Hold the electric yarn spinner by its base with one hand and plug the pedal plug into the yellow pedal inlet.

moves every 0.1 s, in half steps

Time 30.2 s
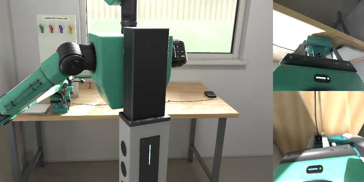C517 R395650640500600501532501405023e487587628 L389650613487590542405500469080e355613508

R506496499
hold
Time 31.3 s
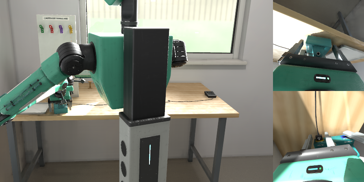C517 R395649640500600501532501405045e487587629 L389649612487590542405500469105e355612507

R518464503 L509456481
R523454506 L510446477
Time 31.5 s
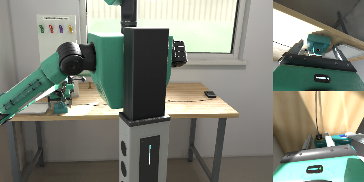C517 R397646640500600501532501405045e489586631 L389645610487590542405500469105e354611507

R525440506 L510436475
R527428509 L508424477
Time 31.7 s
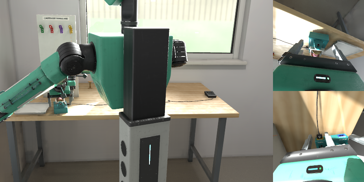C517 R399640641500600501532501405045e492584634 L390638608487590542405500469105e352609506

R529418507 L508416479
R531416509 L510414479e480470519
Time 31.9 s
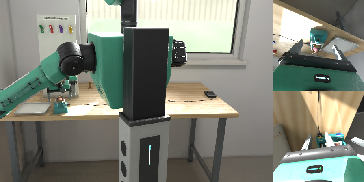C517 R402631642499600501532501405045e495580638 L391629606487590542405500469105e351606507

R529424507 L509420481
R521440506 L507436485
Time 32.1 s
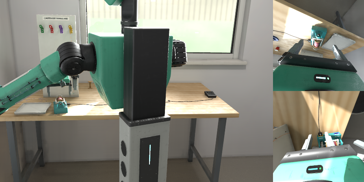C517 R405623643499600501533501405045e498577640 L391621604487590542405500469105e348602510

R516460503 L504458490
L503482496
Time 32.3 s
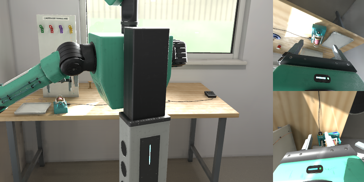C517 R407618643500600501532501405045e499575642 L392616602487590542405500469105e348601511

L502494498
R502498498
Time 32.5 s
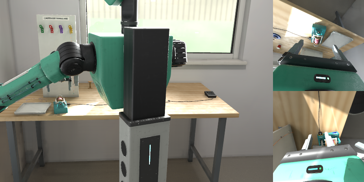C517 R407618643500600501532501405045e499575642 L392615602487590542405500469105e348601511

hold
hold
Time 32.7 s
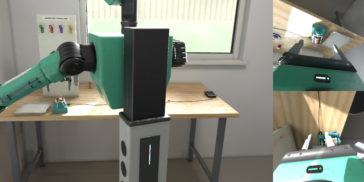C517 R407617643500600501532501405045e499575642 L392615602487590542405500469105e348601511

hold
hold
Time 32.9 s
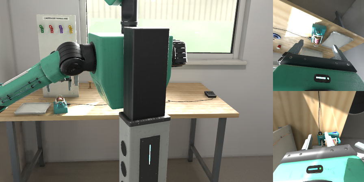C517 R407617643500600501532501405045e499575642 L392615602487590542405500469105e348601511

hold
hold
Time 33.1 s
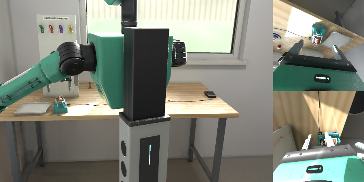C517 R407618643500600501532501405045e499575642 L392615602487590542405500469105e348601511

hold
hold
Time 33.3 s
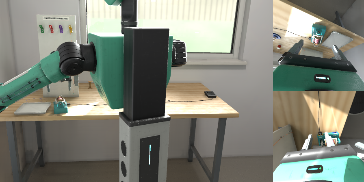C517 R407618643500600501532501405045e499575642 L392615602487590542405500469105e348601511

done
